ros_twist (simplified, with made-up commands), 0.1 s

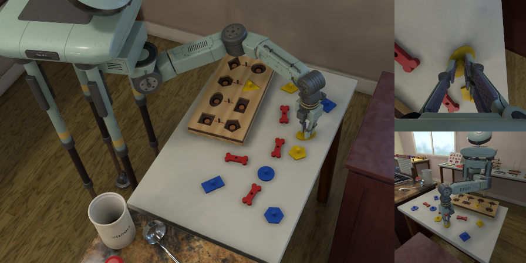R 837 -66 30, 0 0 -100, 83 -56 0, 16. Base. Camera 850 -1255 1501, -22 59 -78, 97 22 -10

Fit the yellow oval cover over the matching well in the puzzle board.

twist: {linear: {x: 0.000, y: 0.000, z: 0.000}, angular: {x: 0.00, y: 0.00, z: 0.00}}
gripper: {position: 0.007}
cmd_vel: {linear: {x: 0.000, y: 0.000}, angular: {z: 0.00}}
